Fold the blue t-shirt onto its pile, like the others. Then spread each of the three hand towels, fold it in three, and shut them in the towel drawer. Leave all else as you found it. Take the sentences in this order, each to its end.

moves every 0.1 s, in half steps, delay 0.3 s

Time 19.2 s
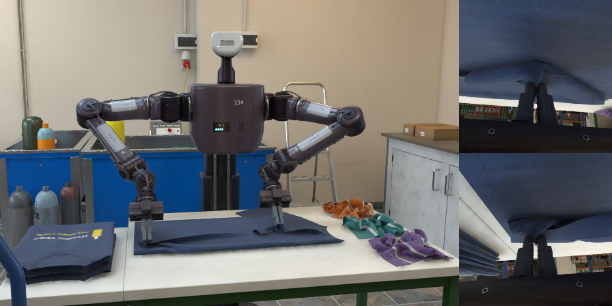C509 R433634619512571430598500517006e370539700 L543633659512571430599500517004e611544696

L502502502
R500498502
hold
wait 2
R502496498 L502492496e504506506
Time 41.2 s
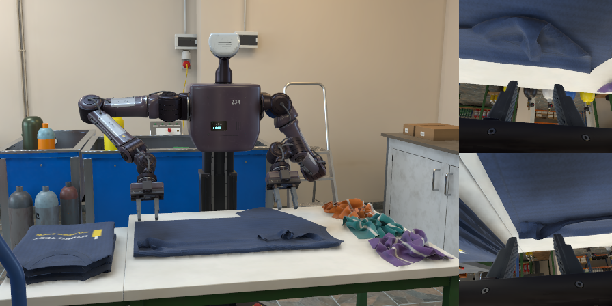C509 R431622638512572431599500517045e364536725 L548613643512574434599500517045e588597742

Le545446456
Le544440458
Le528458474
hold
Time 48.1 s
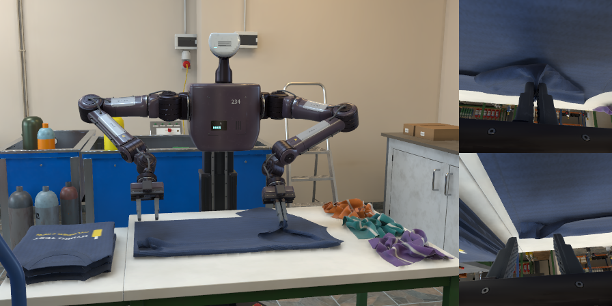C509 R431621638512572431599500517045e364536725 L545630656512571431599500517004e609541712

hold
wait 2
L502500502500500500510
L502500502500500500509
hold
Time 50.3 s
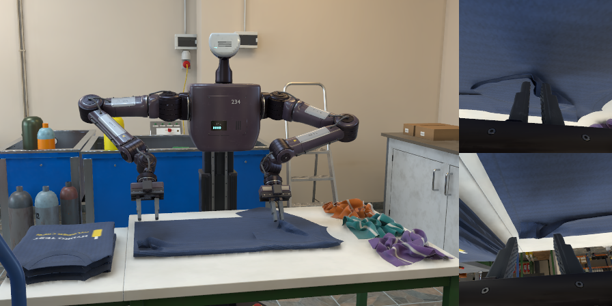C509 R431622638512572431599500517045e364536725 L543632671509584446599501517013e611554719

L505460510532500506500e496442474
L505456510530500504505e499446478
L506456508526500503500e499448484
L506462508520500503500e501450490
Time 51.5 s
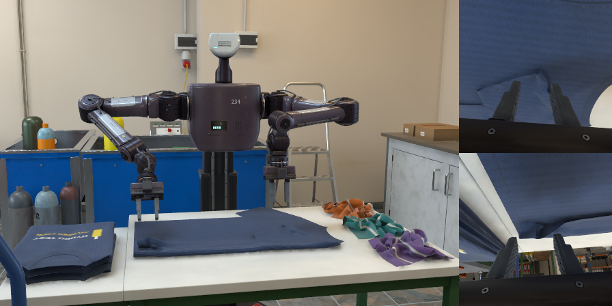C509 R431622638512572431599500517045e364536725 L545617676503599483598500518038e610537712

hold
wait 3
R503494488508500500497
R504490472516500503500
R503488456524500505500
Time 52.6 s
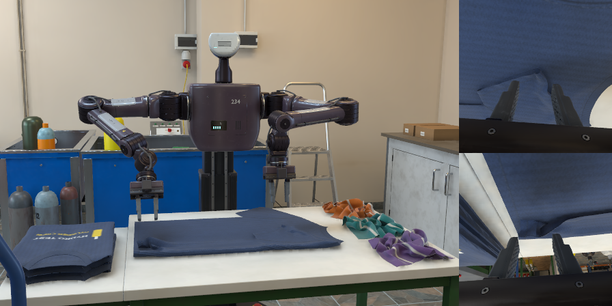C509 R432620631511580441598500517042e368537713 L544617676503599483598500518041e610537712

R510508438524500505496
R510514438522500505500e565498416
R509524442520500505500e566496424
R506544464514500503500
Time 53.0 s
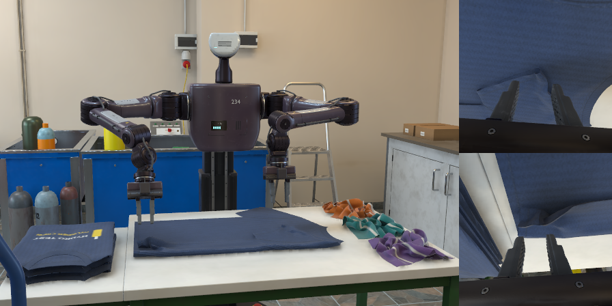C509 R433620617507592461598500518023e378536693 L544617676503599483598500518041e610537712

R503556488508502502500
R498548504504500502500
R498530506
R497514512
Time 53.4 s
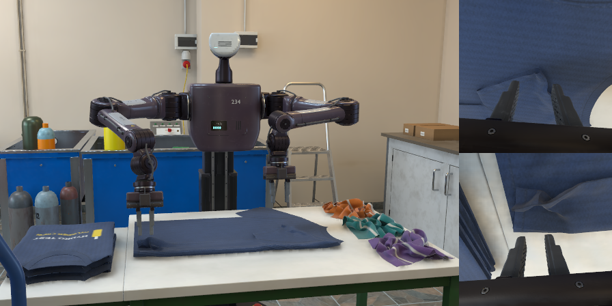C509 R434628606505596473598500517023e389538681 L545617676503599483598500518041e610537712

R497506522
R496502532
R496502538
R494504540
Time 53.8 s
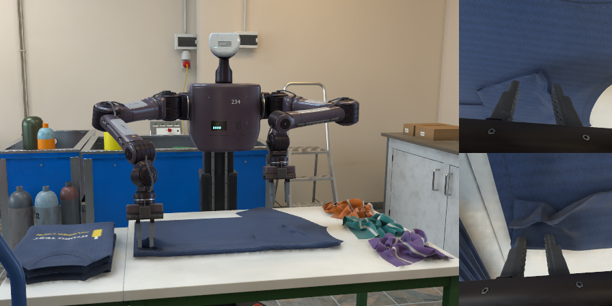C509 R434634608504597474598500518023e388540682 L545617676503599483598500518041e610537712

R494506540
R494508540
R494508540500502500497
R494504540
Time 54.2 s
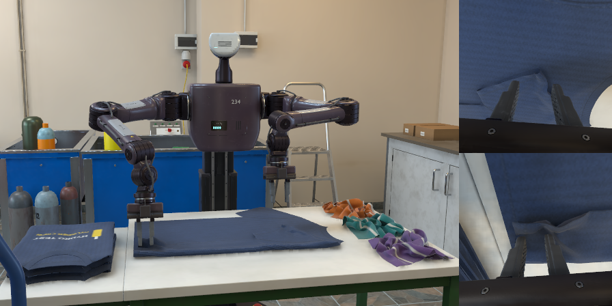C509 R432636616504597474598500518023e383540686 L545617676503599483598500518041e610537712

R492500540
R492500540
R492498540502498500504
R492494538504490500500
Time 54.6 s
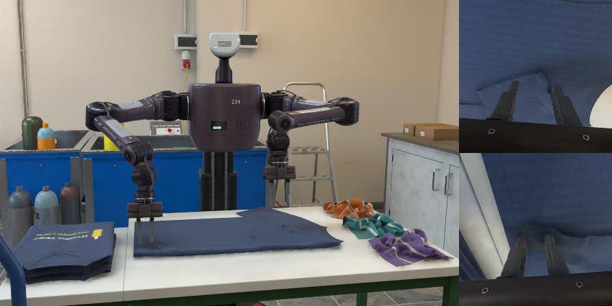C509 R431637624504596474599500517020e379540692 L545617676503599483598500518041e610537712

R490490535506484502507e489488513
R492480532510480503500
R495470524512478503508
R495464520510478505500
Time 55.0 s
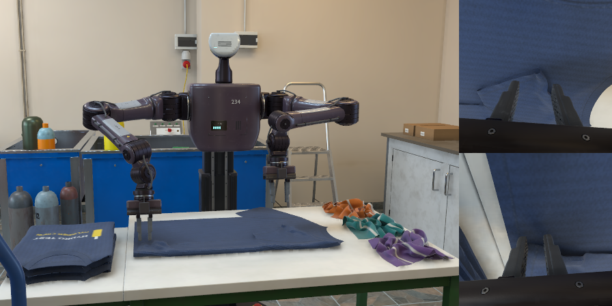C509 R429637632505597476598500521020e376539697 L544617676503599483598500518041e610537712

R495462514508480504500
R497472510506486502500
R500482506504492500500
R500490504
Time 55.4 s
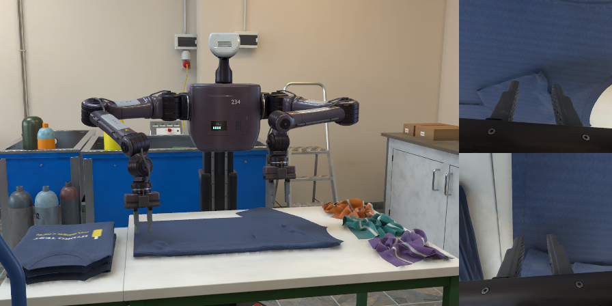C509 R427630637506599484593501537029e375536698 L545617676503599483598500518041e610537712

hold
hold
hold
B497500500
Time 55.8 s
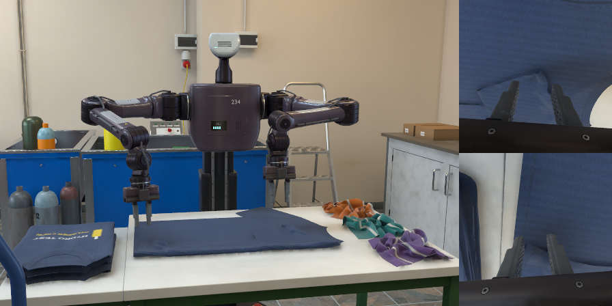C509 R427627638506599487591500542029e374536698 L544617676503599483598500518041e610537712

B487500500
B473500500
B459500500
B449500500
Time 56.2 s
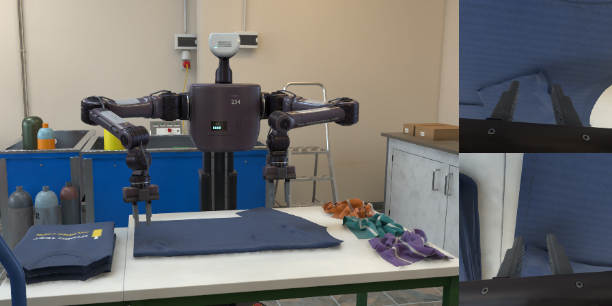C509 R427628639506599487591500542029e374536700 L544617677503599484598500518041e609537714

B443500500
B440500500
B441500500
B445500500
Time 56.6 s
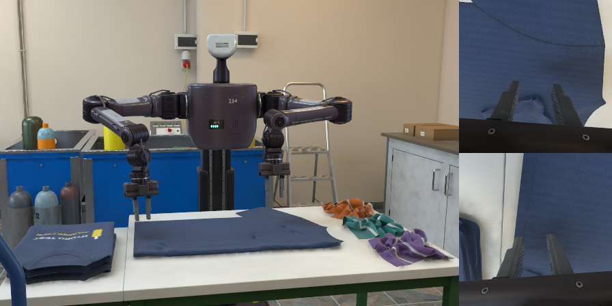C509 R423627661506599487591500542029e370536722 L540617700503598483598500518041e606537735

B453500500
B463500500
B476500500
R502502496 B489500500
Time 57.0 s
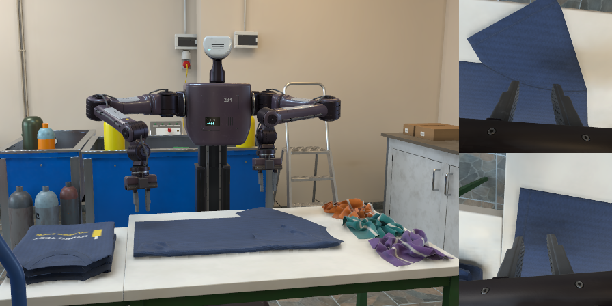C509 R419627685506599487591500542029e366536745 L536617723503598483598500518041e602537758

hold
hold
hold
hold
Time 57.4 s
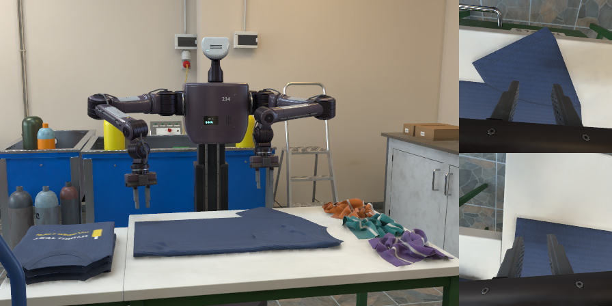C509 R418627691506599487591500542029e365536751 L535617729503599483598500518041e600537765

hold
hold
hold
hold
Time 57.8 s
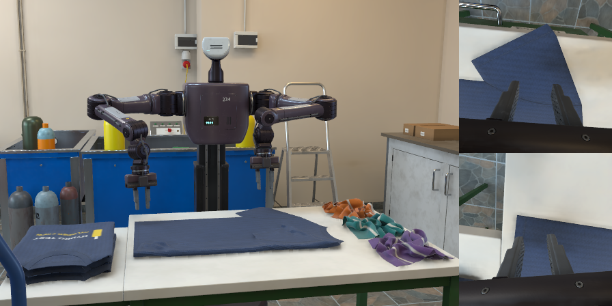C509 R418627691506599487591500542029e365536751 L535617729503599483598500518041e601537765

R500498500500492500500 L500500502500508500500e502490500
R500498502500484502500 L500500504502518500500e500474500
R498498502502478502500 L500500506502528498500e498466498
R498498500502472502500 L500500504504536498500e496464498
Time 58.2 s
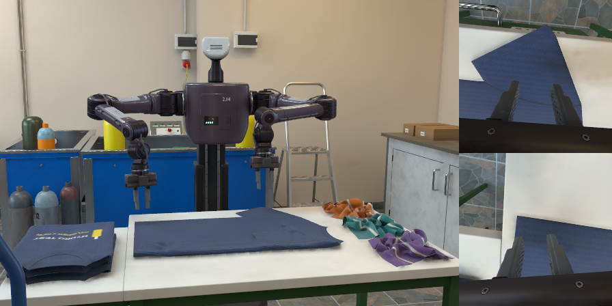C509 R418627691506599487590500544029e365536751 L535617729503599483599500515041e601536765

R498500498502470504500 L500502504504538498500e498470500
R498502498502470504503 L500504504504538498497
R498500498502470502500 L500508506504538498500
R498502500502470502500 L502510506504536498500
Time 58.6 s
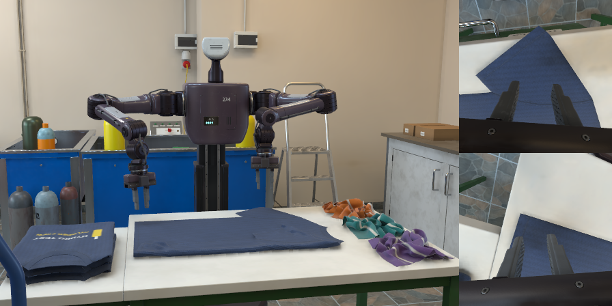C509 R417627690507599490579501561029e366536750 L535617730500599486600498490041e600529765

R498502500502470504500 L502508506504536498500e500498500
R498502500502470504500 L502510506504538498500e498496498
R498502498502470502500 L500510506504538498500
R498502496502470502500 L500512506504536498500
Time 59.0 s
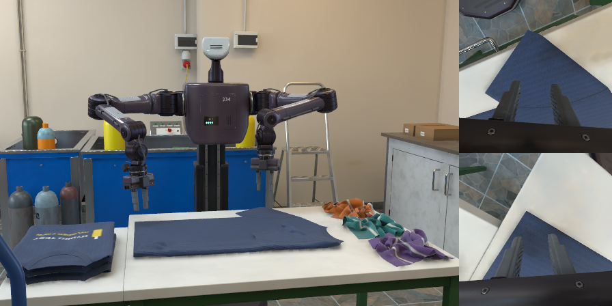C509 R416628689506600493563501578032e367536748 L535619730498599489593498463038e601529765

R498504498502470504500 L502514506504536498500
R498504498502470504500 L502514506504538500500
R498504498502470502500 L502514506504538500500
R498504500502470502500 L502514508504538498500
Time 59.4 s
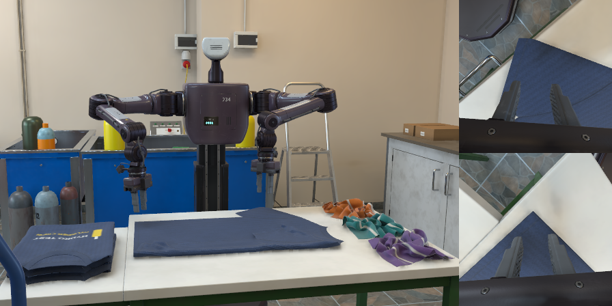C509 R416629688506600496543501590032e369536746 L535622731497600493578498438038e600529764

R498504500502470504500 L500516508502538498500
R498506498502470504500e515492483 L502518506502536498497e493498490
R498508498500468504500 L502520506502536496500
R498510496500466504500 L502524506502538496500
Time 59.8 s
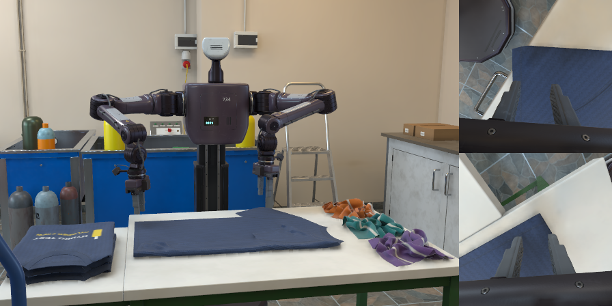C509 R415630688504600499521500598032e370536744 L535626732496600497557500418038e600530764

R498516498500466504500 L502530506502538496500
R498518498500468504500 L502532506500536498500
R498514498500476502500 L502526506500526498500
R500508500500486502500 L504516504500516498500
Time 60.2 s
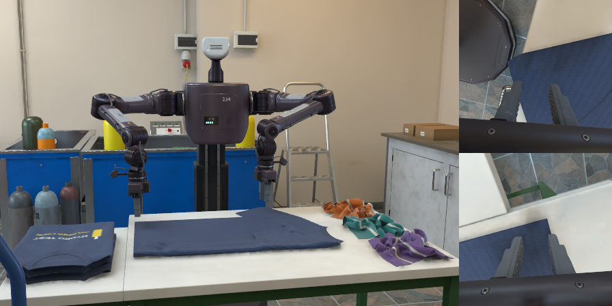C509 R414633687501600500496500600032e373535741 L535632733499600500531500405035e597531760

R500508502500494502500 L502512504
R502510502498498500500 L500512502
R502516502 L500516502
R500518504500500500500 L502520502
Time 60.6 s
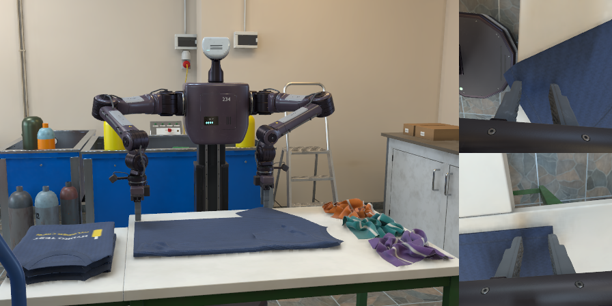C509 R414636686500600500483499599032e374536740 L535636734500600500517500401035e596533759

R500514502 L502516502
R502508500 L500508502
R502504502 L500504502500500500497
hold
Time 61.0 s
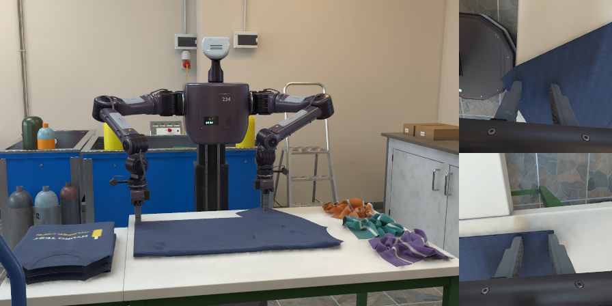C509 R414640686500600500483500599032e374537739 L535640734500600500517500402035e595535758

hold
L500504502500500500509
hold
hold
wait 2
